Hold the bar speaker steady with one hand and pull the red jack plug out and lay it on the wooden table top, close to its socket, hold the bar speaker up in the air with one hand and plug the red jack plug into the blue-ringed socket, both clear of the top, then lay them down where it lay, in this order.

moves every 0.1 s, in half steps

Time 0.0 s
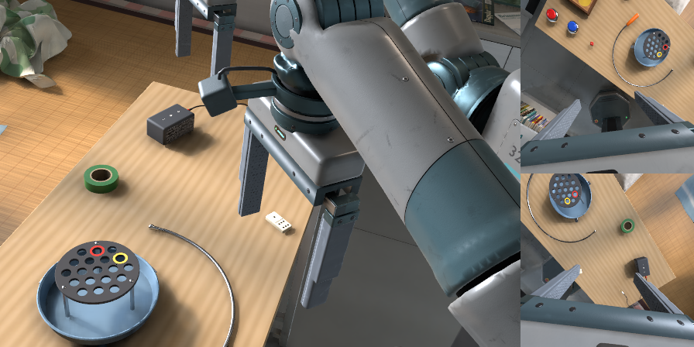C539 R497627469500600500452500588128e551556535 L527615361500600500452500588128e576577298

R503498501500500500493 L503498498
R500508507503498498500
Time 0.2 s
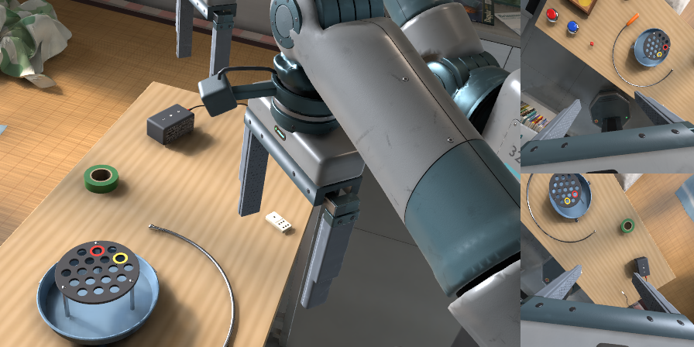C539 R497627470500600500452500588121e551556536 L527615361500600500452500588128e576577298

R494524522506494494494
R487546540509488488500
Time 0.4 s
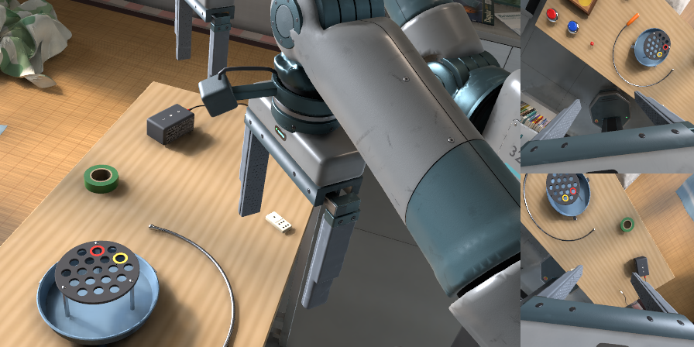C539 R496629471502600502450499587115e550557535 L527615361500600500452500588128e576577298

R479564559513484483493
R474580574518480480500
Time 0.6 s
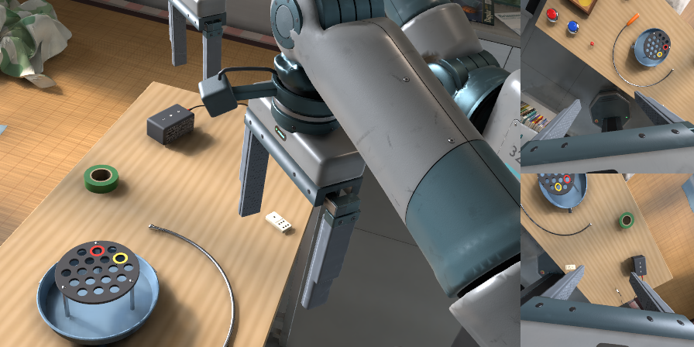C539 R494634476507600506446499584108e548559535 L527615361500600500452500588128e576577298

R470588583521478476494 L503498501
R469592586522476475500
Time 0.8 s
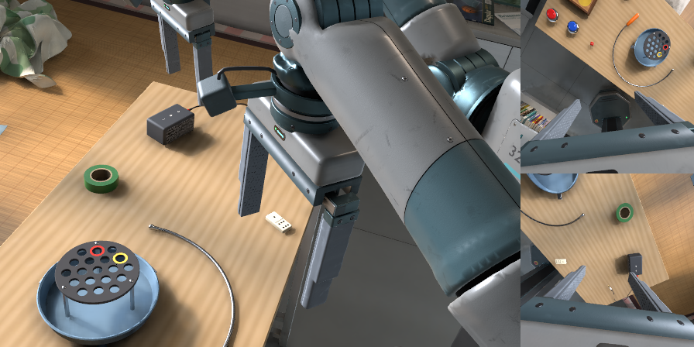C539 R492640481511599510442498582102e544562535 L527615361500600500452500588128e576577298

R469594588522476475500
R469594588522474478500
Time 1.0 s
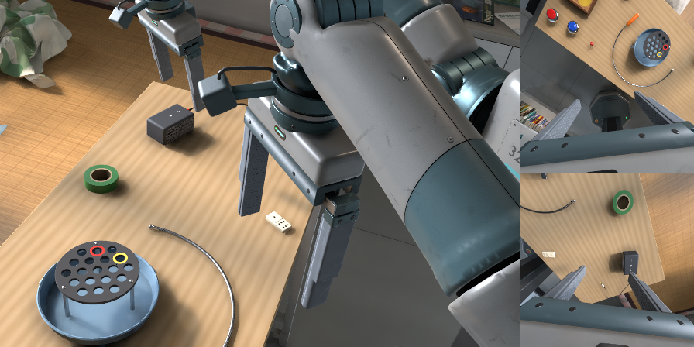C539 R489650490519596519435498576102e539565533 L527615361500600500452500588128e576577298

R467592589522474478500
R469588586522476478500
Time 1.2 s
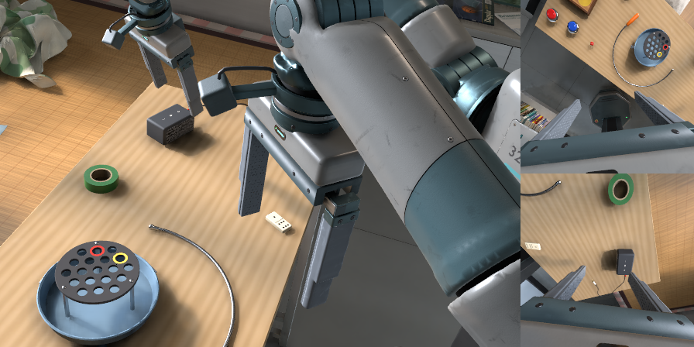C539 R486657497524594526430498571102e535567531 L527615361500600500452500588128e576577298

R471582580520478479500
R472570567518482483500
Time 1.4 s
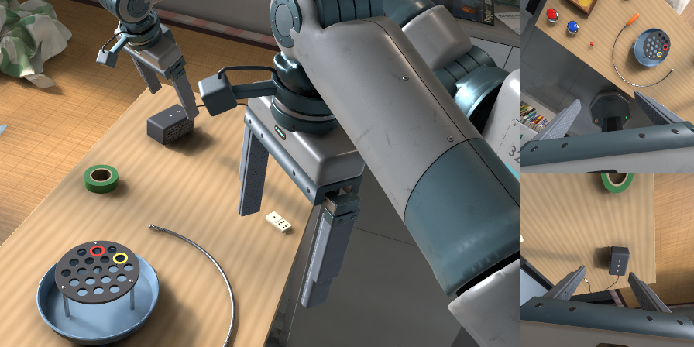C539 R483664504529590533426499567102e530570528 L527615361500600500452500588128e576576298

R479556554513484487500
R485536537509488492500
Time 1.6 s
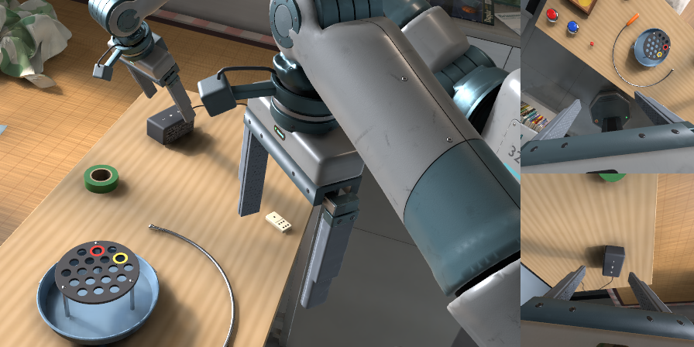C539 R481669508531588537423500564102e527572525 L527615361500600500452500588128e576576298

R493518520
hold
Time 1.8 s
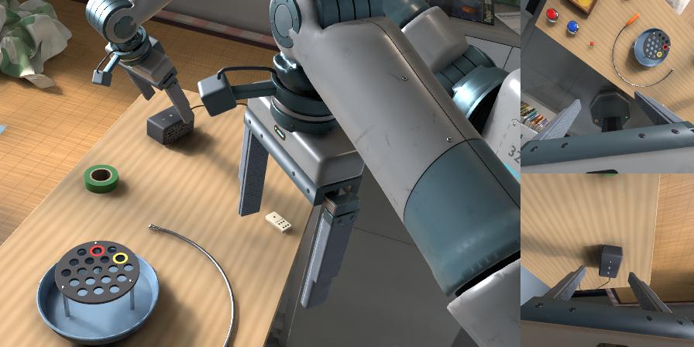C539 R481671510531587539422500562102e525573524 L527615361500600500452500588128e576576298

hold
R503498501
hold
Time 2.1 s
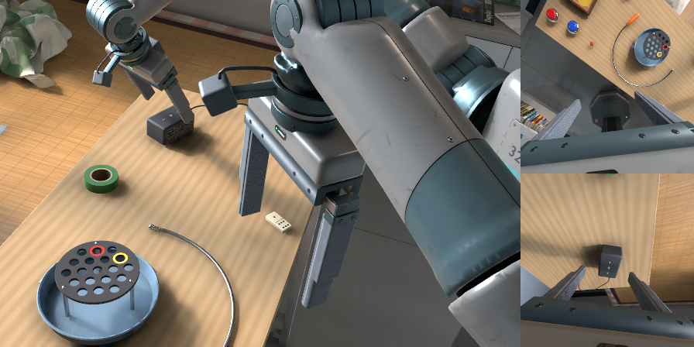C539 R481671510531587539422500562102e525573524 L527615361500600500452500588128e576576298

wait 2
R504496500
R506494499
hold
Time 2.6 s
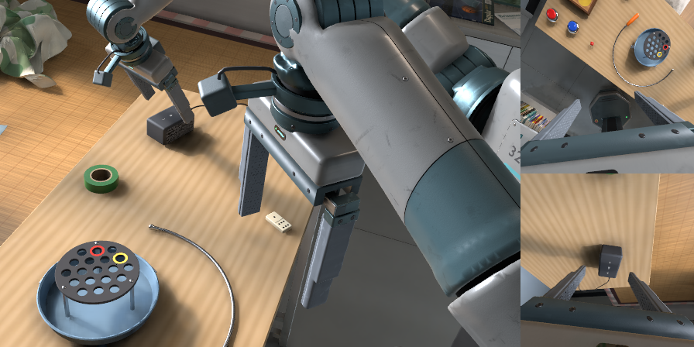C539 R481671510531587539422500562102e525573524 L527615361500600500452500588128e576576298

hold
hold
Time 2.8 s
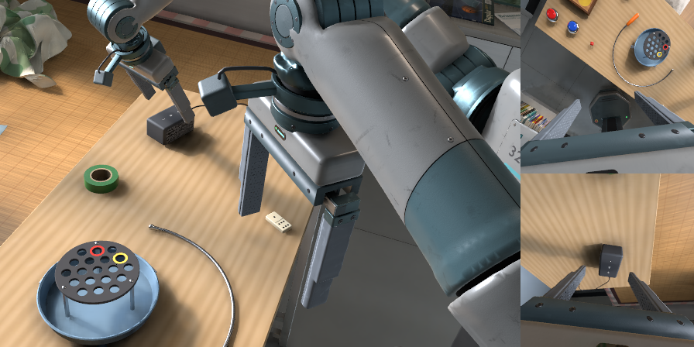C539 R481670510531587539422500562102e525573524 L527615361500600500452500588128e576576298

R502500499502500499497
R502516499
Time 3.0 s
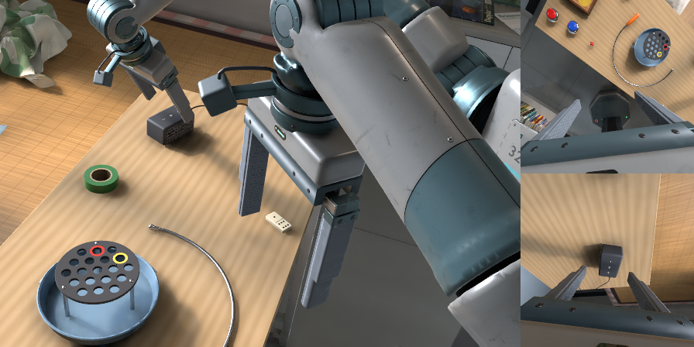C539 R481671510531587539422500562099e525573524 L527615361500600500452500588128e576577298

R500534500
R499550503500500500500
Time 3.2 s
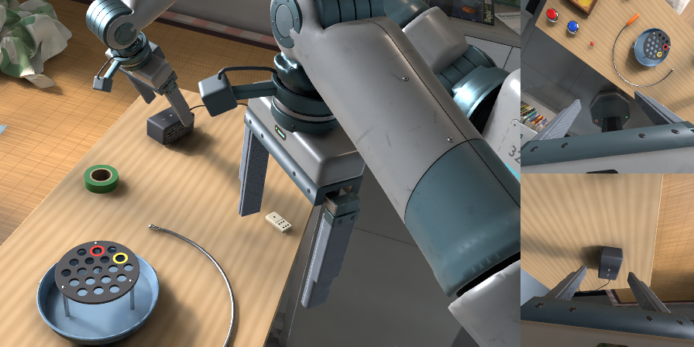C539 R481674510531586540422500562099e524574523 L527615361500600500452500588128e576576298

R499554503498500501496
R499552503
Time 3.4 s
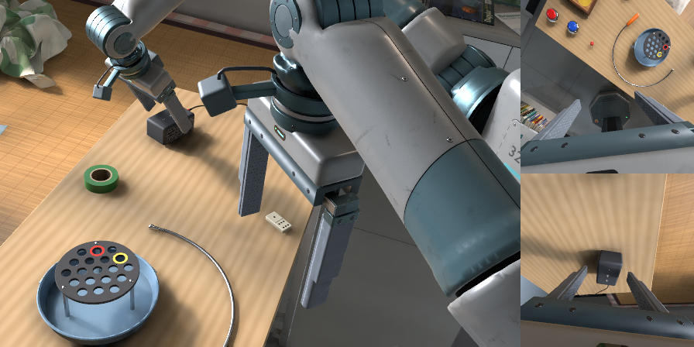C539 R480677510531586539422500562095e522576523 L527615361500600500452500588128e576576298

R501544502
R501536502
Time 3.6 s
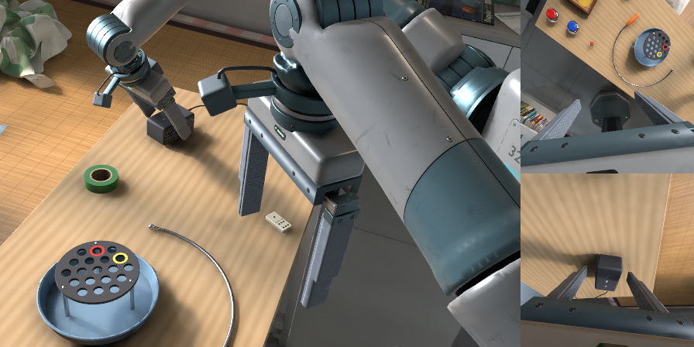C539 R480682510531587539422500562095e521578522 L527615361500600500452500588128e576576298

R501526502
R501516502
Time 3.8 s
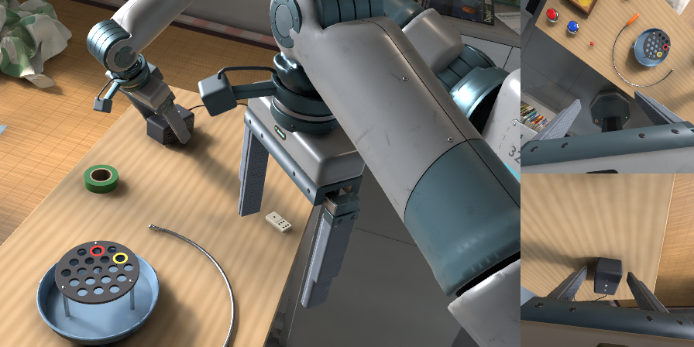C539 R480684510531587539422500562095e521579522 L527615361500600500452500588128e576576298

hold
hold
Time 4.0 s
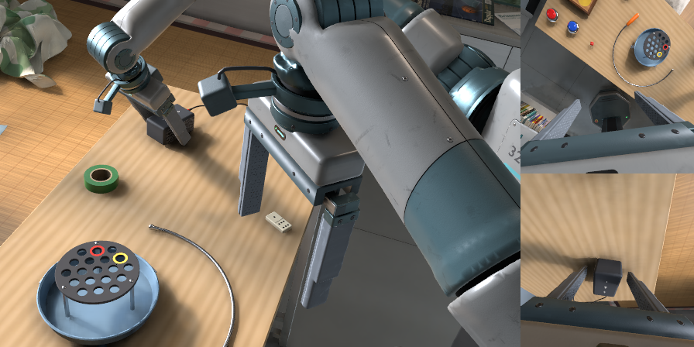C539 R480685511531587539422500562095e520580522 L527615361500600500452500588128e576576298

R502498499500500500460
R503496498500500500460
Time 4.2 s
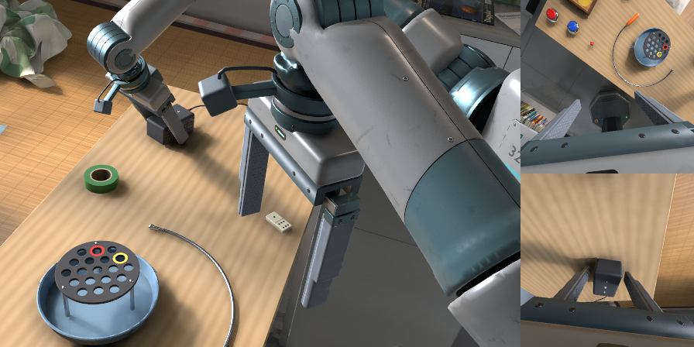C539 R480686510531587539422500562066e520580522 L527615361500600500452500588128e576576298

R503496498500500500460
R502496499501500502460
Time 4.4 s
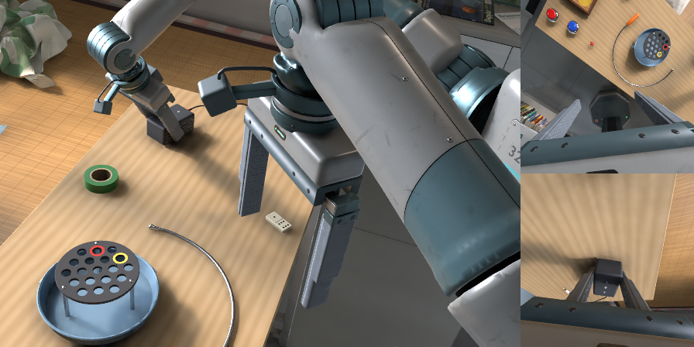C539 R480685510531587539422500562055e520580522 L527615361500600500452500588128e576576298

R503494498500500500490 L503500501500500500492
R507482491500506500490 L503506510501506502500e499492505
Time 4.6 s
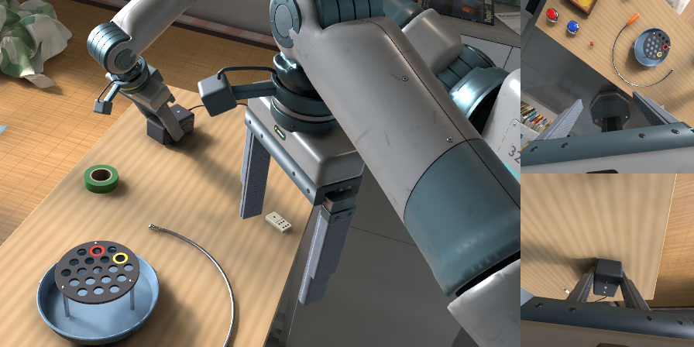C539 R480685510531587539422500562055e520580522 L527615361500600500452500588120e576577298

R510466482500514500490 L504514523501512502494e502482511
R517446469500524500500 L505522536500520504500e502474515
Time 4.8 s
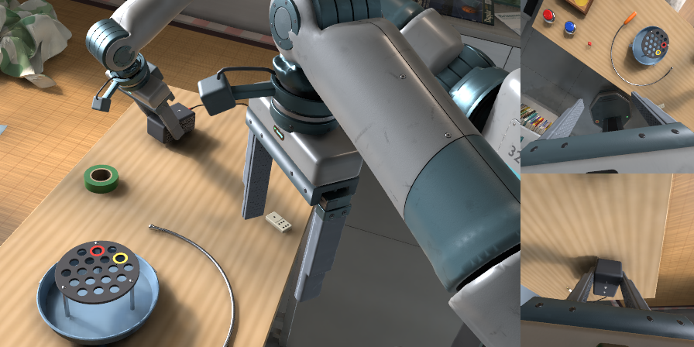C539 R481683509533587538424500565055e521579522 L527617364500600500455500589113e576575298

R523434456500532500500 L504528546500526504492e497476523
R527436447502540499500 L503536556500530504500e487488529
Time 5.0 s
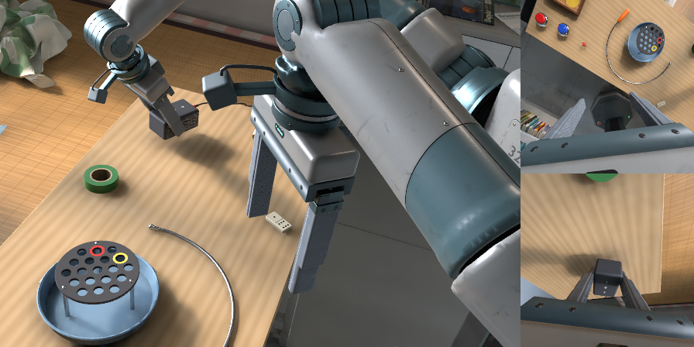C539 R482678505536587534431500572055e521577522 L527619367498600500462500593105e576573300

R528446442502544499500 L503540563500534504493
R530462441502546499500 L502544566502536503500
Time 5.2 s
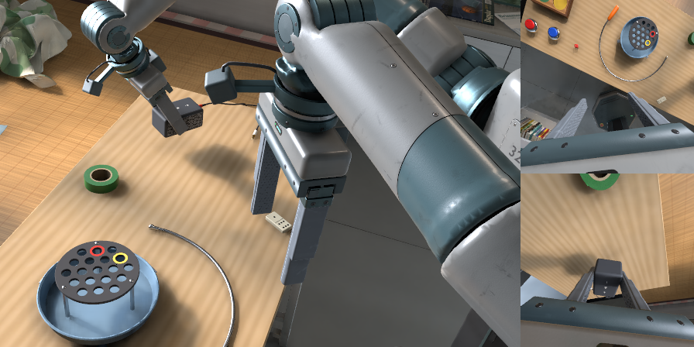C539 R485674501540587530440500580055e522575521 L527623373497600500471499596098e575572302

R531474438500548500500 L503544568503536505492
R531484438500548500500 L504544570501536506500
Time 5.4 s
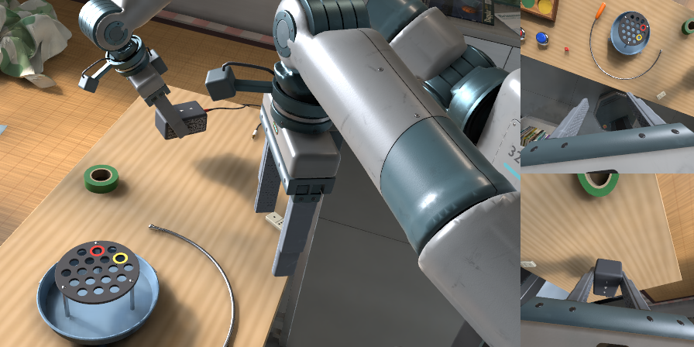C539 R487672496543587525451500587055e522574520 L527626378496600501481499598090e572574305

R530490436500548500500 L506542569501536506492
R530494436499548498500 L506542569501538506500
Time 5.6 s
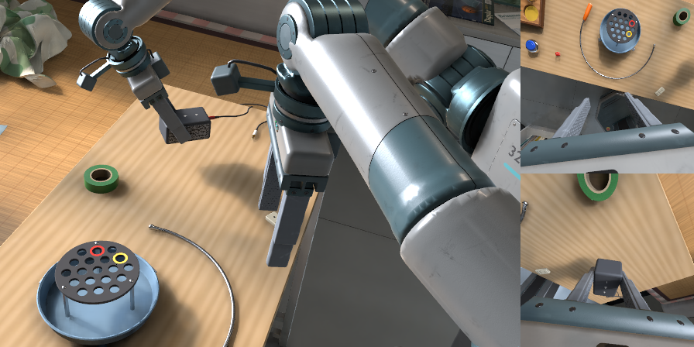C539 R489672491546587519463499593055e522573519 L527630384495600501491498600082e570577308

R530496436499548498500 L503542568501538506493
R530496436499548498500 L503544568501538506500
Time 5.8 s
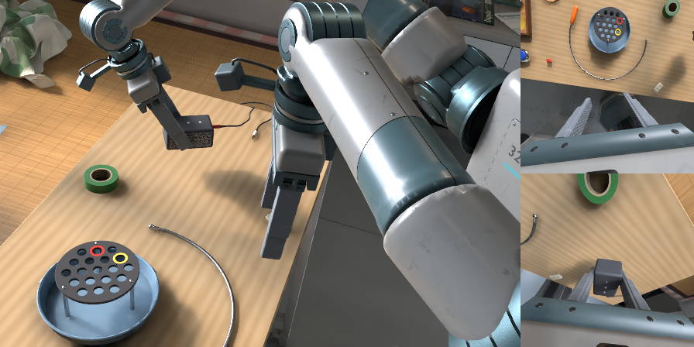C539 R490672487548587514473500596055e521573519 L527633388494600502499498600075e567579311

R530496436500548500500 L504544570500538504492
R527496435500548500500 L504544570500536504500
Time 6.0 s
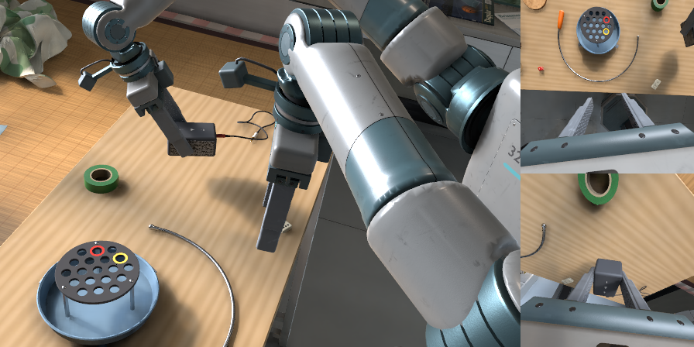C539 R493672480550587506490500599055e522573519 L527637395493600503513498599067e565581314

R527496435500548500500 L504542570502536503493
R525496436500548500500 L504544570503536505500
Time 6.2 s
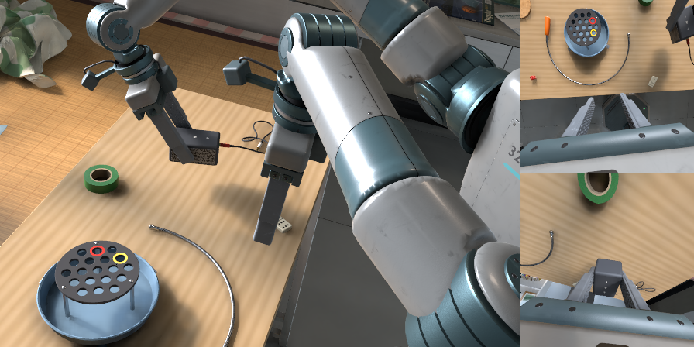C539 R495672475550587499503499600055e522572520 L527641401492600504522498597060e562584318

R525496436498548501500e508494505 L503542568503538505495
R525496436498548501500 L504544570501538506500
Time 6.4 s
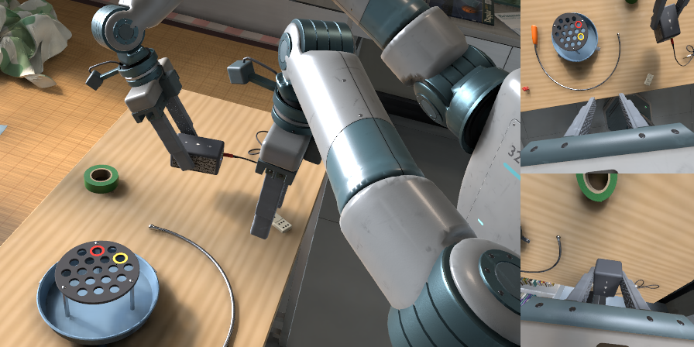C539 R497672470549587492517500599055e523572521 L527645406491599505533498594055e560587322

R525496436499548498500 L506542569501538506500
R523498437499546498500 L504542570501536506500
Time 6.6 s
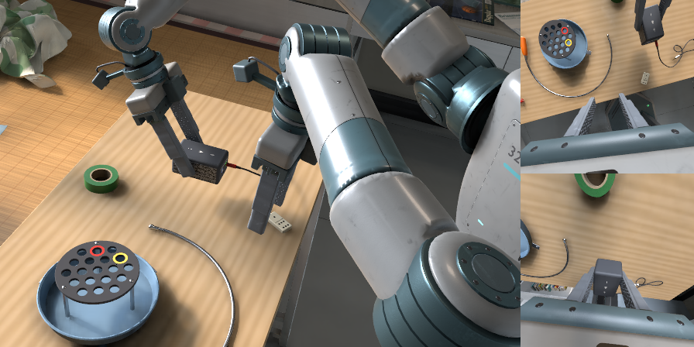C539 R499672465548587486530500596055e524571521 L527648412490599506543498590055e559589326

R524504439499546498500 L504544570501536506500
R522512443500544500500 L502546571501536506500
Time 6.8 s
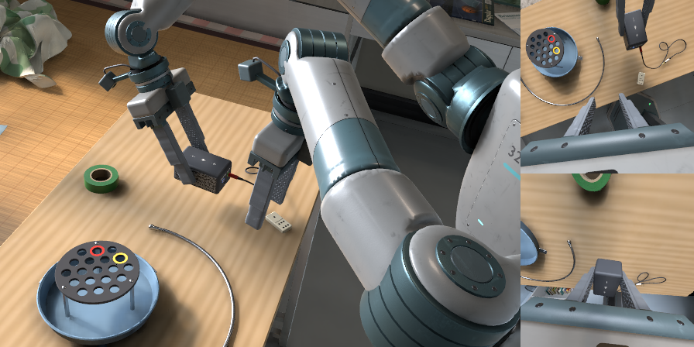C539 R500673460546587480541499591055e525570522 L527652418490599508551499586055e557592330

R521518446500540500500 L502548571501536506500
R518526452500536500500 L494552573500534504500
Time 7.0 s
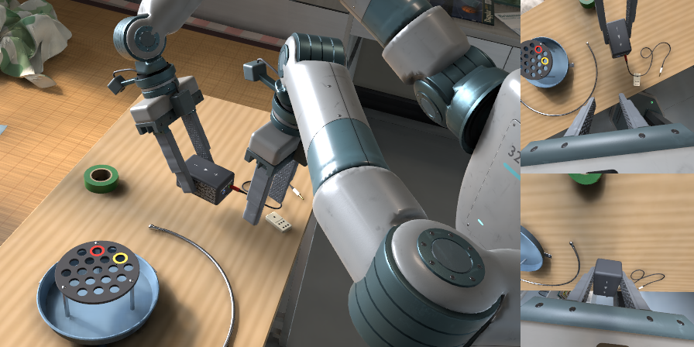C539 R502674457544587476549499587055e526570522 L527655422489599509558499581055e555594334

R516530456498532501500 L485558569500528504500
R514532461498530501500 L475560564502520503500
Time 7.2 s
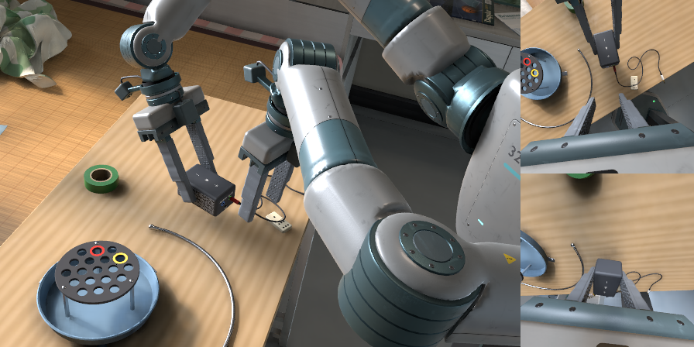C539 R503677452541587471559499581055e525570522 L526661429489599510566500575055e554597339

R513532467498526501500e494518506 L471556552
R511532475500520500500e491534512 L471550541
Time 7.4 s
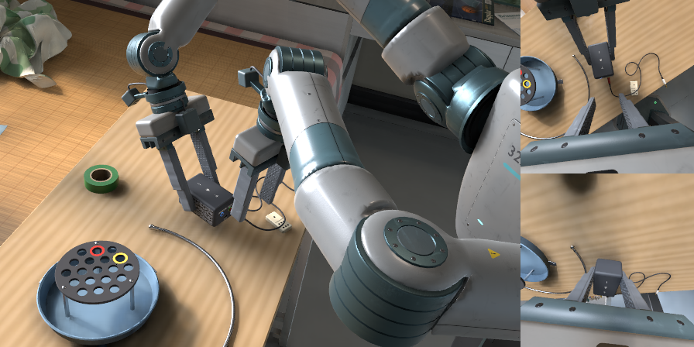C539 R504680450538587468565500576055e525571522 L523666434489599510568500573055e553601344

R509530481500516500500e490534511 L473542532501502502500
R507528489 L477534523
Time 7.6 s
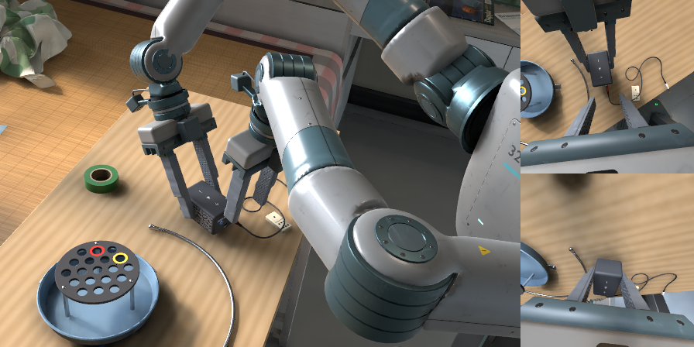C539 R504683448537587467568499573055e524574524 L521669436489599510569500573055e552603347

R505522492 L483524519
L490514511
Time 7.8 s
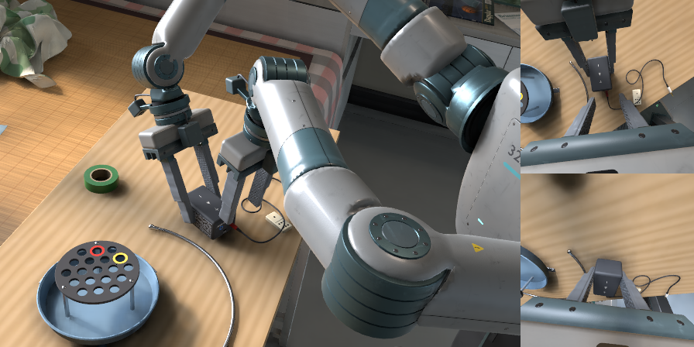C539 R504685448536587466569500573055e524575524 L519671438489599510569500572055e552605349

R503504498
hold
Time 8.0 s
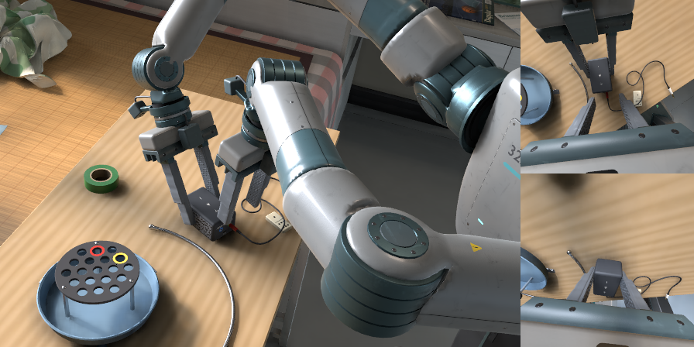C539 R504686448536587466569500573055e524576524 L519672438489599511569500573055e552605350

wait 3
L504496500
L506496499
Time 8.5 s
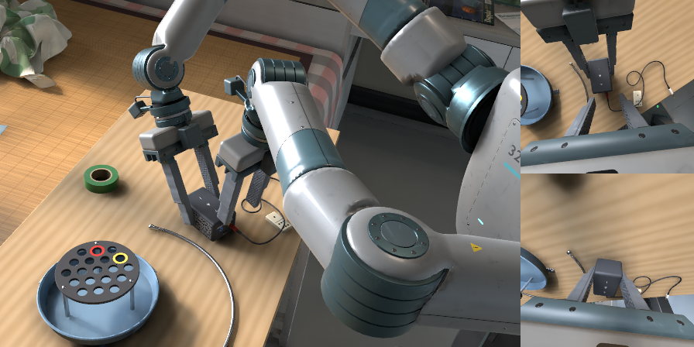C539 R504686448536587466569500573055e524576524 L519672438489599511569500573055e552606350

hold
L503496498
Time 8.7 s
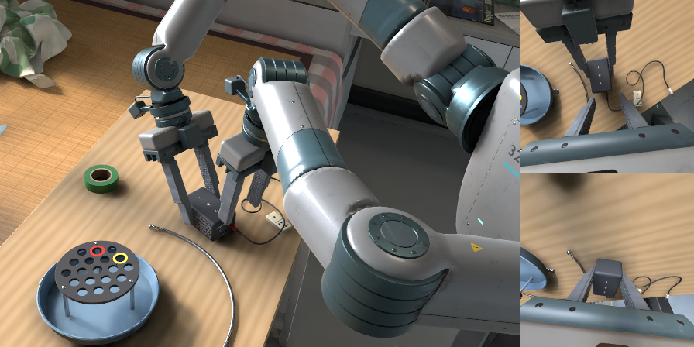C539 R504686448536587466569500573055e524576524 L519672438489599511569500573055e552605350

hold
hold
L502514499500500500485
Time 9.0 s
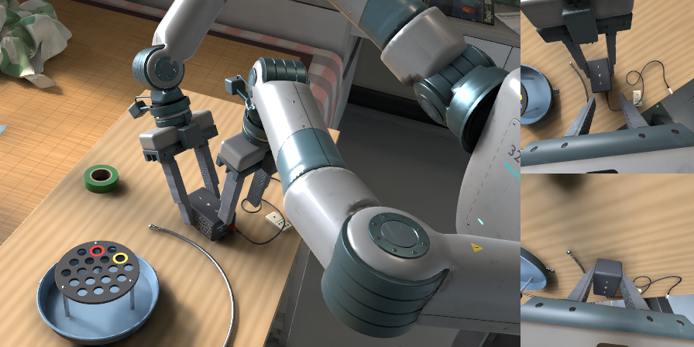C539 R504686448536587466569500573055e524576524 L519672438489599511569500573055e552605349

L502528499500500500470
L502542499
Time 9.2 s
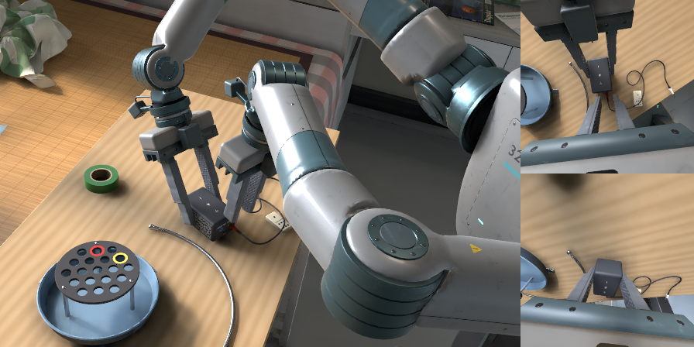C539 R504686448536587466569500573055e524576524 L519673438489599511569500573028e552606350

L502544499500500500494
L502540499
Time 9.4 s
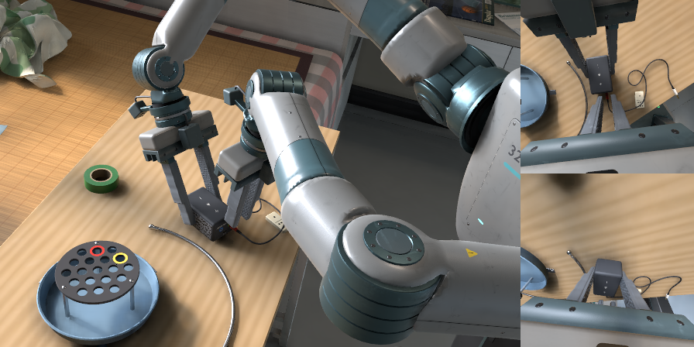C539 R504686448536587466569500573055e524576524 L519677438489599510569500573020e552609350

L502534499
L502526499
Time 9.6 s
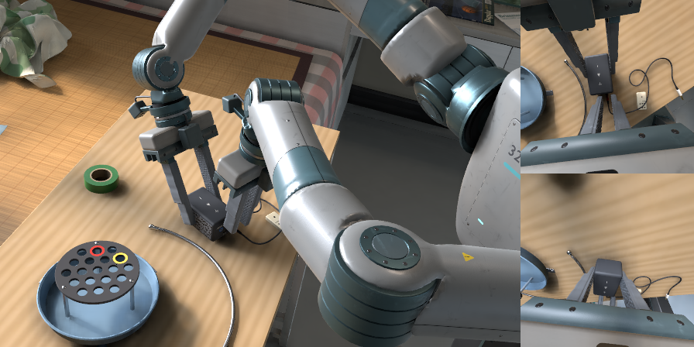C539 R504686448536587466569500573055e524576524 L519680438489599510569500573019e552610350

L502520499
L502512499
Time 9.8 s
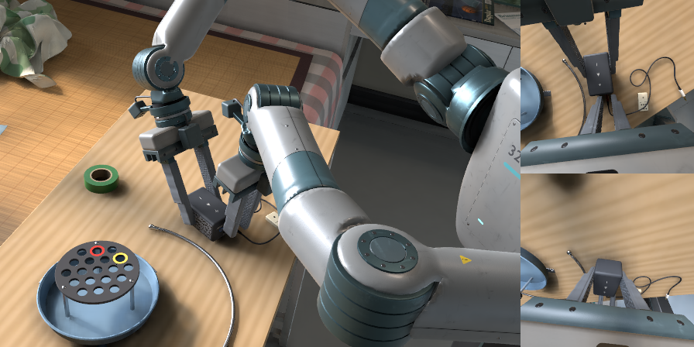C539 R504686448536587466569500573055e524576524 L518683438489599510569500573019e552612350

hold
hold
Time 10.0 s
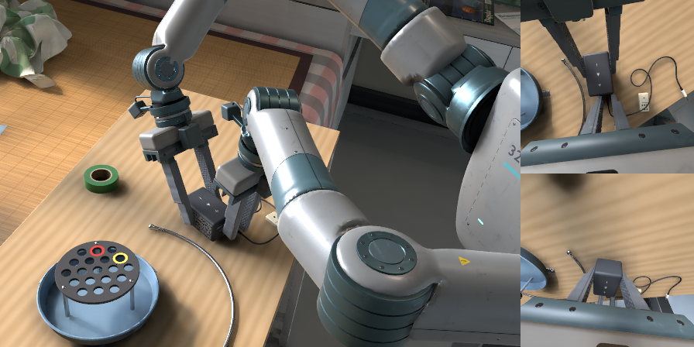C539 R504686448536587466569500573055e524576524 L518683438489599510569500573019e552612350

L503498501500500500480
hold
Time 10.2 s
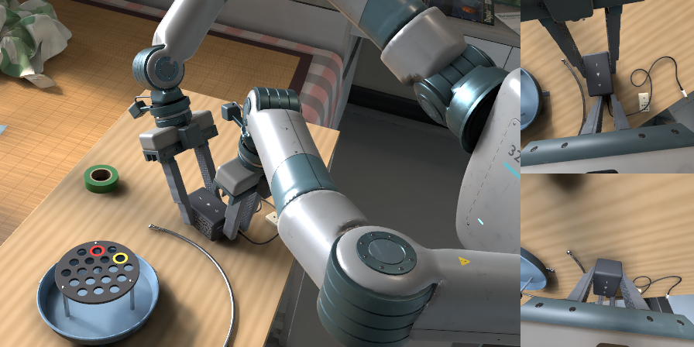C539 R504686448536587466569500573055e524576524 L518683438489599510569500573019e552612350

hold
hold
L503498498
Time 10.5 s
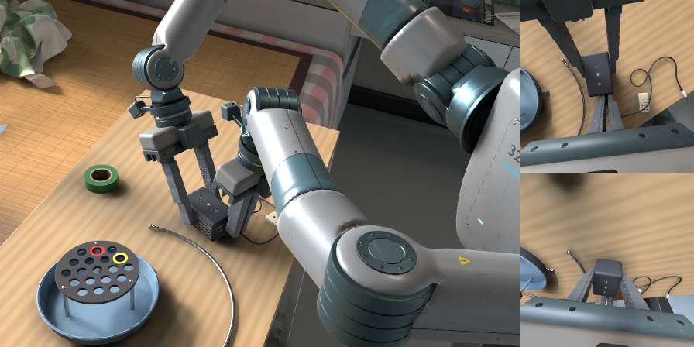C539 R504686448536587466569500573055e524576524 L518683438489599510569500573005e552612350

L513498490
L521498481
